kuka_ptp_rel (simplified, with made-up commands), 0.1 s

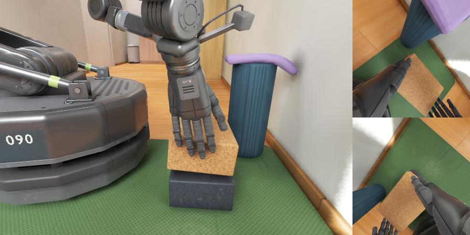R joints 17 53 -44 96 42 -25 134, 374 -239 236, 32 82 -48, 4 -51 -86, 30, tips 55 104 74, 26 144 97, 4 153 102, -18 145 98, -40 123 85. L joints 24 0 -43 79 10 -44 105, 384 -132 235, -5 -89 -45, -47 -37 80, 30, tips 56 -104 75, 27 -144 96, 4 -154 101, -18 -145 97, -40 -122 86. Torso joints 7. Camera 243 -662 372, 16 93 -34, 98 -17 0

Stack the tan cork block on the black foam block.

R: PTP_REL {A1 0.89, A2 -0.78, A3 -1.04, A4 -1.94, A5 1.38, A6 0.85, A7 -1.57}
R: GRIP(15.0)
R: SET_little({little_x 0.5, little_y -0.6, little_z 1.4})
L: PTP_REL {A1 0.72, A2 -0.11, A3 -0.60, A4 -2.17, A5 0.51, A6 1.60, A7 0.17}
L: GRIP(15.1)
L: SET_index({index_x -0.1, index_y 1.8, index_z 1.0})
